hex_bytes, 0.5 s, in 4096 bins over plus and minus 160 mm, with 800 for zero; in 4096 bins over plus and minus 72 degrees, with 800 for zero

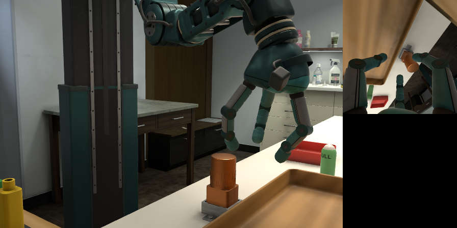R 139 125 540, -16 97 16, -70 -23 68, 66, tips 0 -42 152, 36 21 153, -35 20 153. Base. Camera 274, 0 15 99, 100 -1 0

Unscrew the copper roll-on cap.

8008047FF8008008008D580080080080080080080080080041D800800
